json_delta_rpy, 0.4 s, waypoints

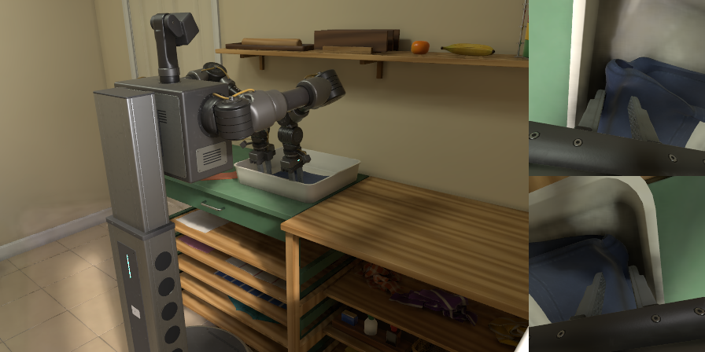R 529 -106 59, 18 0 -98, -98 0 -18, 34. L 530 62 59, 18 0 -98, 98 0 18, 34. Base. Camera -795 -1186 704, 68 65 -34, 68 -73 -4

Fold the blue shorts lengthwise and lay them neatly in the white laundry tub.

{"right": {"position": {"x": 3.0, "y": 0.0, "z": 36.0}, "rotation": {"roll": -0.2, "pitch": 2.8, "yaw": 0.0}, "grip": 0.37}, "left": {"position": {"x": 2.1, "y": 0.2, "z": 36.2}, "rotation": {"roll": -0.3, "pitch": 2.6, "yaw": 0.0}, "grip": 0.36}, "base": {"forward": 0.2, "left": 0.0, "turn_left": 0.0}}
